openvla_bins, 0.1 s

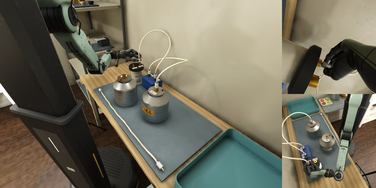R -23 -301 1194, 78 45 -44, 63 -59 51, 14, tips 19 39 148, 32 72 150, 7 72 149, -13 52 67. Base. Camera 712, -2 -79 -61

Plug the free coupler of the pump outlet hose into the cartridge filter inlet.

128 129 128 130 128 128 0 128 128 128 128 128 128 128 128 128 128 128 128 128 128 128
